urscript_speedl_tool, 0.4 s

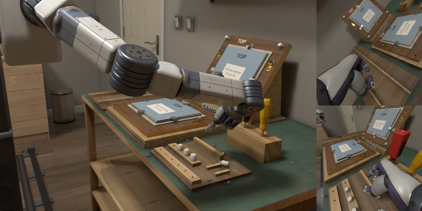R 166 386 984, -55 79 26, 43 0 90, 16, tips 15 25 125, 15 68 126, 6 44 74, -10 40 66, -21 39 59. L -215 290 1604, 0 100 0, -100 0 -3, 5, tips 18 -33 106, 18 -61 108, 6 -43 74, -10 -40 66, -22 -39 60. Base. Camera 493, 0 30 95, 100 0 0

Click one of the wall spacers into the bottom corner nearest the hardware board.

speedl(in_tool([0.000, 0.000, 0.000, 0.00, 0.00, -0.01]), a=5) # right
rq_move(213) # right
set_thumb([0.000, 0.000, 0.000]) # right
set_index([0.000, 0.000, 0.000]) # right
set_middle([0.000, 0.000, 0.000]) # right
set_ring([0.000, 0.000, 0.000]) # right
set_little([0.000, 0.000, 0.000]) # right
speedl(in_tool([0.000, 0.000, 0.000, 0.00, 0.00, 0.00]), a=5) # left
rq_move(241) # left
set_thumb([0.000, 0.000, 0.000]) # left
set_index([0.000, 0.000, 0.000]) # left
set_middle([0.000, 0.000, 0.000]) # left
set_ring([0.000, 0.000, 0.000]) # left
set_little([0.000, 0.000, 0.000]) # left
set_base([0.000, -0.099, -0.020])
